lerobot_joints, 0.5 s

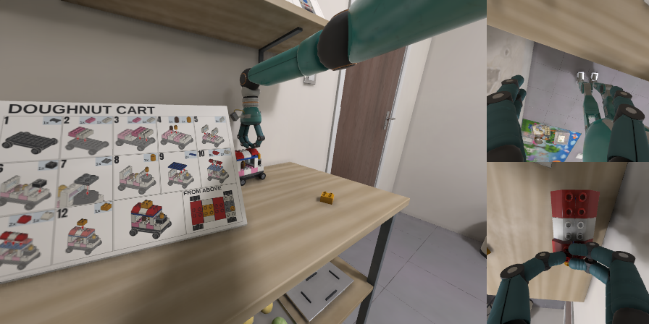R joints 92 71 -80 45 100 -86 0, 576 -527 123, -2 -2 -100, 99 -11 -1, 3, tips 0 -11 130, 12 9 131, -12 8 131. L joints 102 96 -69 128 108 -90 147, 366 292 221, 1 1 -100, 0 -100 -1, 126, tips 0 75 145, 12 -74 147, -12 -74 147. Torso joints 448. Base. Head -46 15. Camera 171 -67 238, 67 -69 -27, -72 -70 0
{"right_j1.pos": 92.3, "right_j2.pos": 70.9, "right_j3.pos": -79.7, "right_j4.pos": 45.1, "right_j5.pos": 100.3, "right_j6.pos": -86.1, "right_j7.pos": 0.4, "right_grip.pos": 2, "right_thumb_x.pos": 0.0, "right_thumb_y.pos": -11.1, "right_thumb_z.pos": 129.7, "right_index_x.pos": 11.5, "right_index_y.pos": 9.2, "right_index_z.pos": 130.8, "right_middle_x.pos": -11.5, "right_middle_y.pos": 8.3, "right_middle_z.pos": 130.6, "left_j1.pos": 101.6, "left_j2.pos": 95.6, "left_j3.pos": -69.5, "left_j4.pos": 128.1, "left_j5.pos": 108.3, "left_j6.pos": -89.6, "left_j7.pos": 146.7, "left_grip.pos": 100, "left_thumb_x.pos": 0.0, "left_thumb_y.pos": 75.1, "left_thumb_z.pos": 145.4, "left_index_x.pos": 11.5, "left_index_y.pos": -74.0, "left_index_z.pos": 146.6, "left_middle_x.pos": -11.5, "left_middle_y.pos": -74.0, "left_middle_z.pos": 146.5, "t1.pos": 448.1, "forward.pos": 0.0, "left.pos": 0.0, "turn_left.pos": 0.0, "pan.pos": -45.9, "tilt.pos": 15.4}

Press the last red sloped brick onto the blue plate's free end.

{"right_j1.pos": 92.1, "right_j2.pos": 70.4, "right_j3.pos": -79.7, "right_j4.pos": 44.8, "right_j5.pos": 100.1, "right_j6.pos": -85.8, "right_j7.pos": 0.6, "right_grip.pos": 0, "right_thumb_x.pos": 0.0, "right_thumb_y.pos": -8.3, "right_thumb_z.pos": 127.9, "right_index_x.pos": 11.5, "right_index_y.pos": 6.5, "right_index_z.pos": 129.4, "right_middle_x.pos": -11.5, "right_middle_y.pos": 6.7, "right_middle_z.pos": 130.0, "left_j1.pos": 101.6, "left_j2.pos": 95.6, "left_j3.pos": -69.4, "left_j4.pos": 128.1, "left_j5.pos": 108.3, "left_j6.pos": -89.6, "left_j7.pos": 146.7, "left_grip.pos": 100, "left_thumb_x.pos": 0.0, "left_thumb_y.pos": 75.1, "left_thumb_z.pos": 145.4, "left_index_x.pos": 11.5, "left_index_y.pos": -74.0, "left_index_z.pos": 146.5, "left_middle_x.pos": -11.5, "left_middle_y.pos": -74.1, "left_middle_z.pos": 146.5, "t1.pos": 448.1, "forward.pos": 0.0, "left.pos": 0.0, "turn_left.pos": 0.0, "pan.pos": -45.8, "tilt.pos": 15.4}
